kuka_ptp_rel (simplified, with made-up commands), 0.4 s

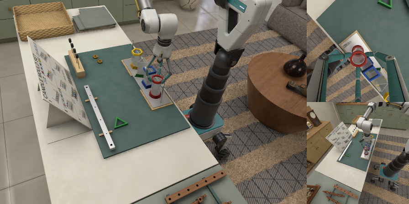R joints 102 25 -108 107 -86 74 -33, 422 2 914, 1 0 -100, 39 -92 1, 51, tips 0 -30 199, 28 17 200, -28 17 200. Torso joints 356. Base. Camera 893 729 1664, -37 -58 -73, -89 44 10

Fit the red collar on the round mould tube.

PTP_REL {A1 -0.56, A2 -0.13, A3 -0.33, A4 -0.13, A5 -0.62, A6 -0.42, A7 0.14}
GRIP(35.9)
